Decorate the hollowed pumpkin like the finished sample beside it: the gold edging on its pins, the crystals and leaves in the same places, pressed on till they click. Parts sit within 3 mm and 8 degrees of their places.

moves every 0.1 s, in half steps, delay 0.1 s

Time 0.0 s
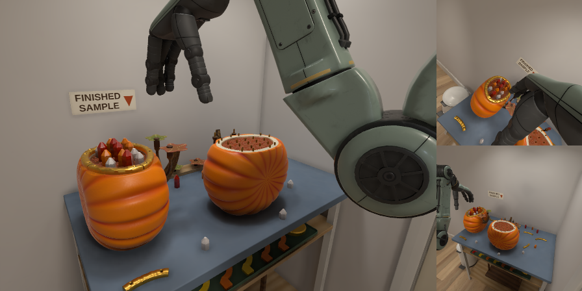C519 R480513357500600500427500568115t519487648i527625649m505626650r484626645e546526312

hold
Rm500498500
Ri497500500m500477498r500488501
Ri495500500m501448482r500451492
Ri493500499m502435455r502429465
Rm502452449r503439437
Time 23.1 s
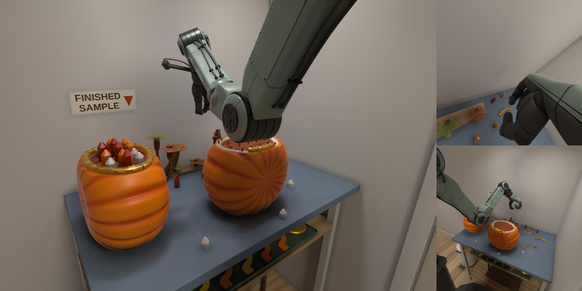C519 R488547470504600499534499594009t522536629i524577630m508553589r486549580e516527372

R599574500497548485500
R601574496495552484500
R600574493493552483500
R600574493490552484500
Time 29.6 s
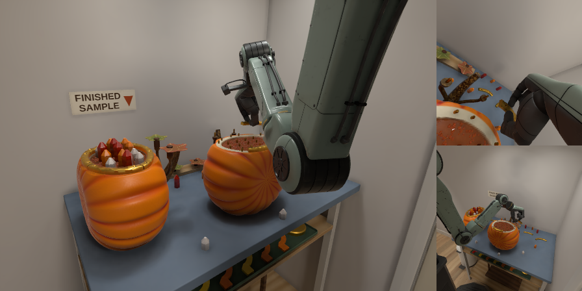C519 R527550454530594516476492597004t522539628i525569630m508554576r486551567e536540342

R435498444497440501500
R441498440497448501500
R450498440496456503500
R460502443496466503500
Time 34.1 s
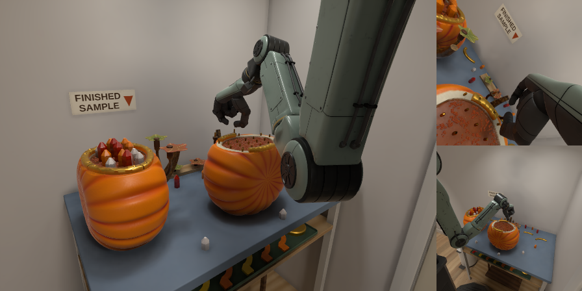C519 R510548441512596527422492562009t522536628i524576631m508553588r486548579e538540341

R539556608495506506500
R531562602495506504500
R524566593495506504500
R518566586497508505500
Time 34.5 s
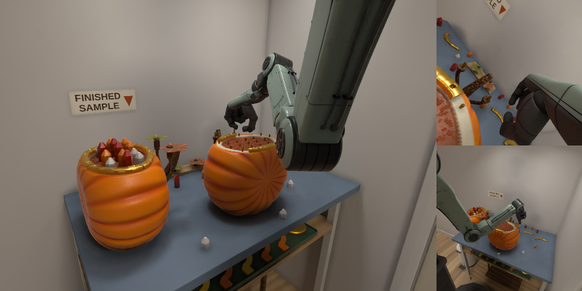C519 R520560467508598520426493566009t522536628i524577631m508552590r486548580e540535359

R511568578498506504500
R503568569498506504500
R496568561500506504500
R488570553500504504500
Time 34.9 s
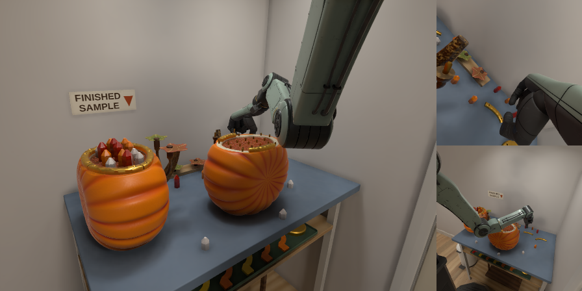C519 R523573483506599516428493570009t522536628i524577631m508552590r486548580e542529373

R482570543498504504500
R477562531499504502500
R476554521501502503500
R479542514502502501500
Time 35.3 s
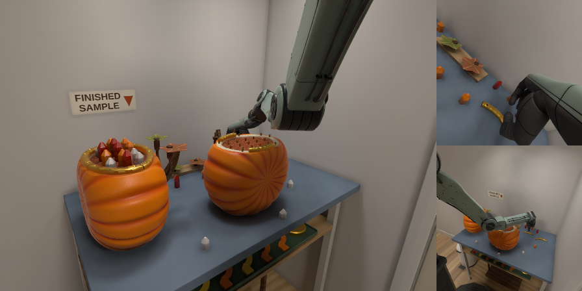C519 R520589495503599513432493573009t522536628i524577631m508552590r486548580e541523384

R485528508
R490514502
R496504500
hold
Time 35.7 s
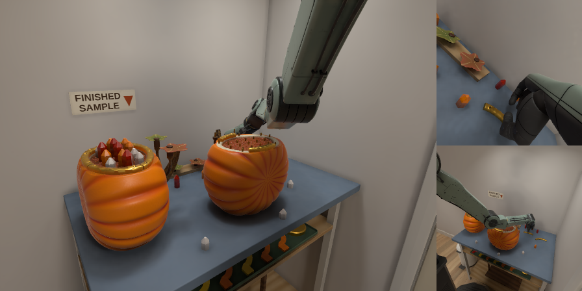C519 R517596497502599513432492573009t522536628i524577631m508552590r486548580e540520388

hold
hold
R496518498t500497501i500502500
R496536495i500503500
R496540495t500497500
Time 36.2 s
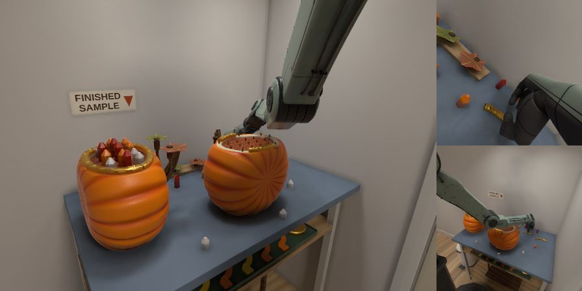C519 R517597497503599513432492573010t522536628i524577631m508552590r486548580e539520388

R496534498
R498524499
R500514500
R500508500
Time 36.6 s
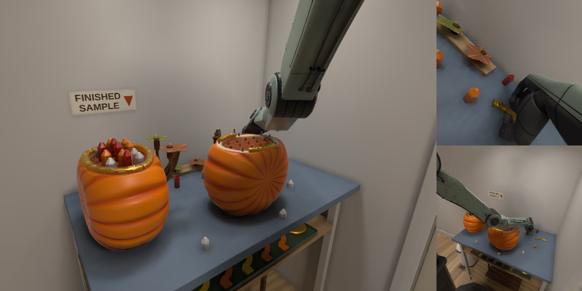C519 R516604497502599513432492573014t522533629i523579631m508553590r486548580e539518391

hold
hold
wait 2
R501500498t500503501i500496500
Rt500505501i500495500
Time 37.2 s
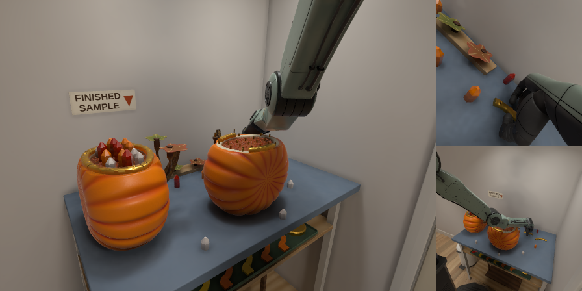C519 R516606497503599513432492573014t522533628i523579631m508553590r486548580e539517391

Rt500504500i500495500
Rt500503500i501495500
Ri501495500
Rt500501500i501495500
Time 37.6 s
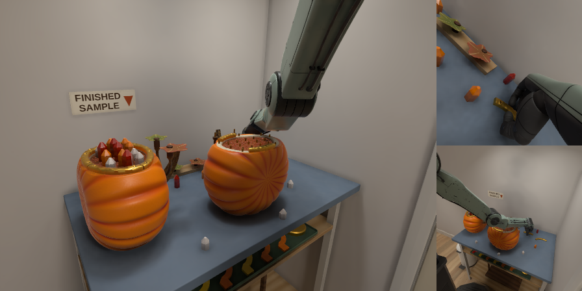C519 R516606497503599513432492573006t522538629i524573631m508553590r486548580e539518391

Rt500502500i500494500
Rt500499499i500498499m500500499
Rt501503498i501497497m500500497r500500497
R500502500t501506497i501495496m500499496r500500496
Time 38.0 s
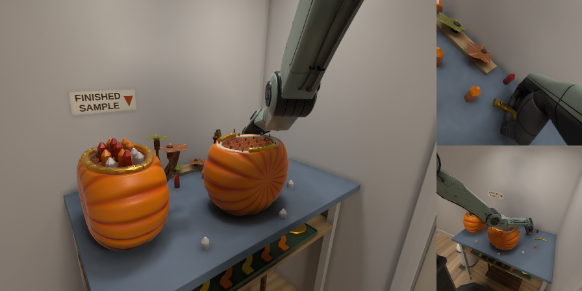C519 R516606497502599513432492573004t522538629i524570632m508553590r486548580e539518391

Rm500500496
Rt501507498i501494498m500500496r500500497
Ri501493498m500500496r500500497
Rm500500496r500500497
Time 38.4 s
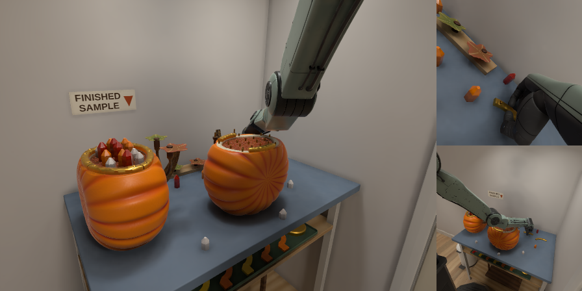C519 R516606497502599513432492573003t522539628i525569630m508553584r486548575e539518391

Rt501507497i501493497m500500496r500501497
R501486498m500500496r500501497
R504458497
R510436494m500500497r500501497
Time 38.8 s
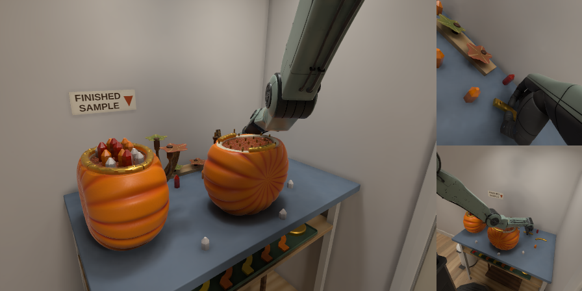C519 R516604496502599513432492573003t522539628i524569631m508552579r486549571e539518390

R516428486499502502500
R521428482m500501498r500501498
R526430480500506500500
R530430477498516499500m500501499r500501499
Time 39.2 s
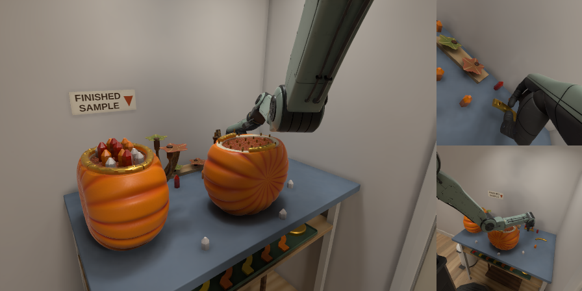C519 R520588493502599514433491574003t523539628i524569631m508553577r486550568e541524382

R530428473498522499500
R528428467500526500500
R525430457500528500500
R520432448498530499500
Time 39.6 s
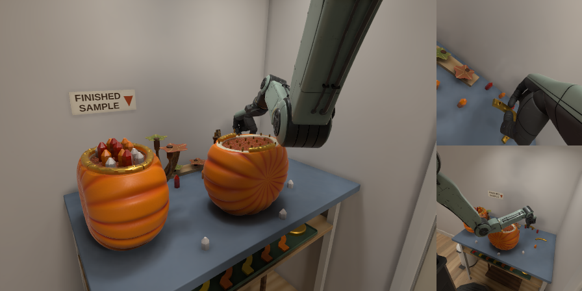C519 R526572487504599513447491584003t523539628i524569631m508554576r486551568e541530372

R513436437498532499500
R504442423498534499500
R496448412498534499500
R487456403498528499500
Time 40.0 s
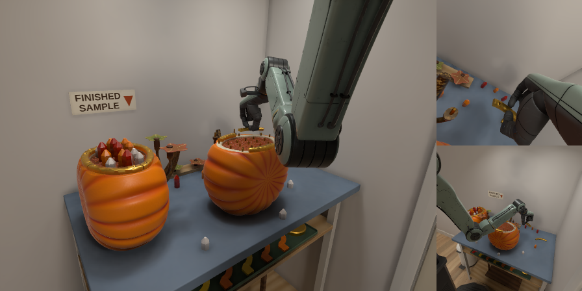C519 R529559471508599512469491595003t523539628i524569631m508554576r486551568e539535360

R482466400498520499500
R482476409498510499500
R483484419
R485490434
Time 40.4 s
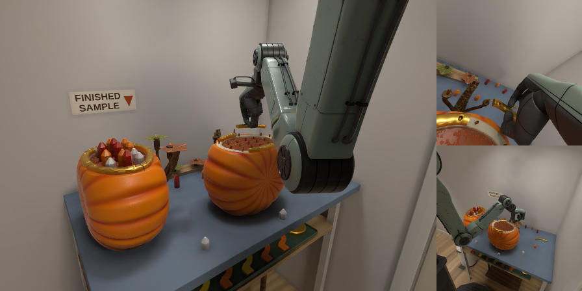C519 R526552453509599511481491598003t523539628i524569631m508554576r486551568e538540343

R488498449
R492508467
R495514484
R498510495
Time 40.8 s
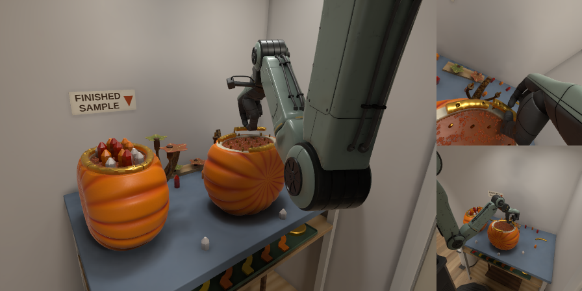C519 R523552441509599511481491598003t523539628i524569631m508554576r486551568e538541333

hold
hold
hold
hold
R500500500499502497500
